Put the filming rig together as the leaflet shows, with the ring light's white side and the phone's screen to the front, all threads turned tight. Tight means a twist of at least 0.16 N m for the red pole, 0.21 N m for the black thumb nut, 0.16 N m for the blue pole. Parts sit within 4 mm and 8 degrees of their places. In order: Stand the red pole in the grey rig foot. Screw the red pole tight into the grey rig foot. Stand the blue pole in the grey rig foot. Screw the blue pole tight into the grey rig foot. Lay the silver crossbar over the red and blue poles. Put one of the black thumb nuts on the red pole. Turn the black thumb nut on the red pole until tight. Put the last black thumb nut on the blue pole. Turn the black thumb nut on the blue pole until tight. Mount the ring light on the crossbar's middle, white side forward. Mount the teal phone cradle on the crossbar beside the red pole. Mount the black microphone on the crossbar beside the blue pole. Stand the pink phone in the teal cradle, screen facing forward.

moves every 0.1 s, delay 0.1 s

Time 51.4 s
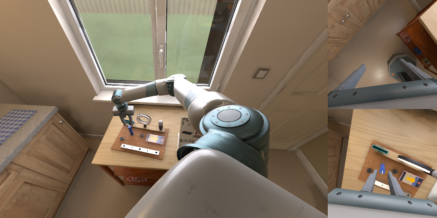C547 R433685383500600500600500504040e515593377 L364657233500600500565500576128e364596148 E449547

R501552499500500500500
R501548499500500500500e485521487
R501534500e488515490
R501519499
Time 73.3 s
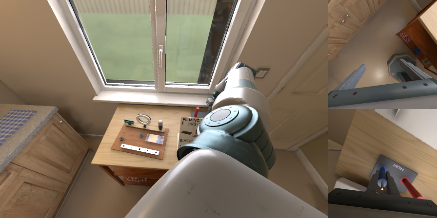C547 R603703425500600500400500494024e585573369 L363657233500600500565500576128e363596148 E449547

hold
hold
hold
R500499500500499500510
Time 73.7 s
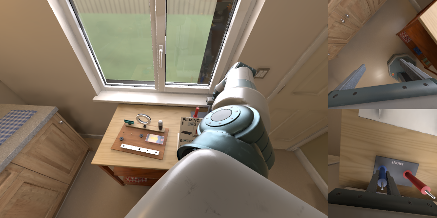C547 R603703425500600500400500505024e585573369 L363657233500600500565500576128e363596148 E449547

R500499499500494500509
R501499499500475500500
R501498498500454500500
R501498498500437500500
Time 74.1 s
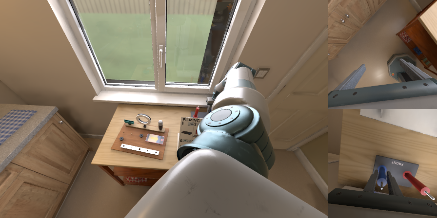C547 R603703425500600500400500491033e585574369 L363657233500600500565500576128e363596148 E449547

R501498498500431500500e508504494
R500498499500429500500
R501498499500429500500
R501498499500428501500
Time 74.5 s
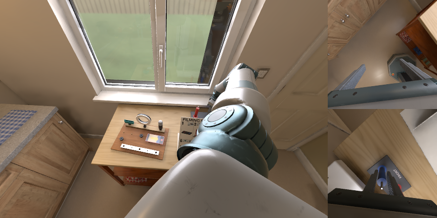C547 R603703424500600499435500424033e587574367 L363657233500600500564500576128e363596148 E449547

R500499499500428501500
R500499499500428500500
R500499499500429500500
R500498499500429500500
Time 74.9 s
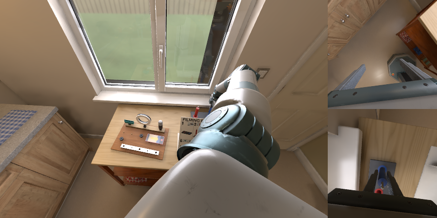C547 R603703425500600500511500401033e588575366 L363657233500600500564500576128e363596148 E449547

R500498499500429500500
R500498498500428500500e500499500
R500499498500428500500
R500499499500428500500
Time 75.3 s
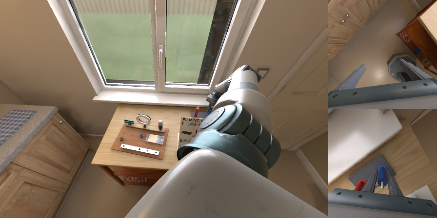C547 R603703425501600500579499439033e589575366 L363657233500600500565500576128e363596148 E449547

R500499499500429500500
R500499499500429500500
R500498498500429500500
R500498498500428500500
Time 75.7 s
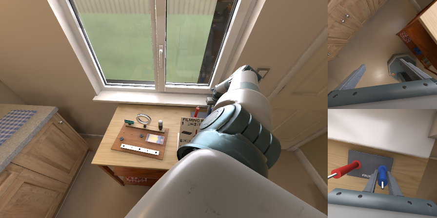C547 R603703425500600500599500516033e590576365 L363657233500600500564500576128e363596148 E449547

R500498498500428500500
R500499499500428500500e499502500
R500499499500432500500
R500499499500450500500
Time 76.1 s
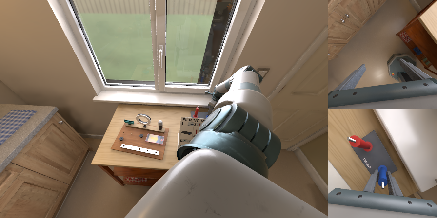C547 R603703425500600500556500583033e590576365 L363657233500600500565500576128e363596148 E449547

R500499499500475500486
R500499499500512500500
R501499499500543500500
R500499498500564500500
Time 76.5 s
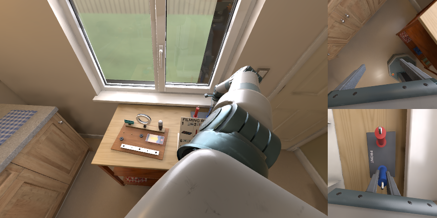C547 R603703425500600500536500593024e590576365 L363657233500600500564500576128e363596148 E449547

R500499498501573500500
R500499498500575500493
R500499498500575500500e495498503
R500499498500575500504
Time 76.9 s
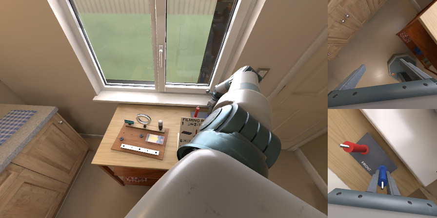C547 R603703425500600500592500539024e590576365 L363657233500600500565500576128e363596148 E449547

R500499498500575500500
R500499498500576500500
R500499498500576500500
R500499498500575500500
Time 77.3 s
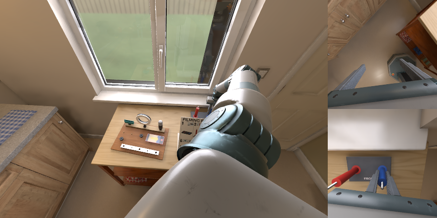C547 R603703425500600500590500456024e589575366 L363657233500600500565500576128e363596148 E449547

R500499498500575500500
R499499498500575500500
R499499498500575500500
R499499498500575500500e495500504
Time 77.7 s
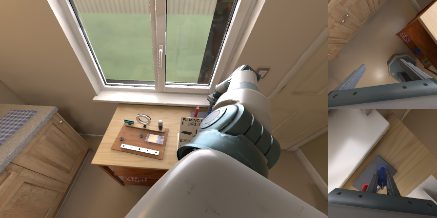C547 R603703425500600500526500403024e588575366 L363657233500600500564500576128e363596148 E449547

R499499498500575500500
R499499498499576500500
R499499498499576500500
R499499499500576500500
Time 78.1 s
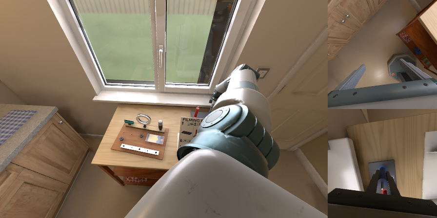C547 R603703425500600500445500417025e587575367 L363657233500600500564500576128e363596148 E449547

R500499498499573500490
R500499499500553500495
R500499499500530500500
hold
